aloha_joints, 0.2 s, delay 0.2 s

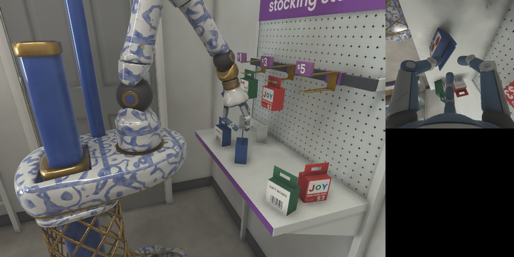R joints 27 9 25 135 -34 26 65, 429 -66 140, 25 -19 -95, 75 -59 31, 37, tips 0 -26 145, 22 13 145, -23 13 146. Torso joints 579. Base. Camera -79 -716 461, 39 84 -38, 90 -43 -2
[0.477, 0.161, 0.440, 2.353, -0.595, 0.448, 1.131, 0.26, 0.000, -0.026, 0.145, 0.022, 0.013, 0.145, -0.023, 0.013, 0.146, 0.579, 0.000, 0.000, 0.000]

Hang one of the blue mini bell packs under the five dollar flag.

[0.415, 0.210, 0.383, 2.378, -0.722, 0.397, 1.278, 0.30, 0.000, -0.030, 0.147, 0.025, 0.015, 0.146, -0.026, 0.015, 0.147, 0.579, 0.000, 0.000, 0.000]
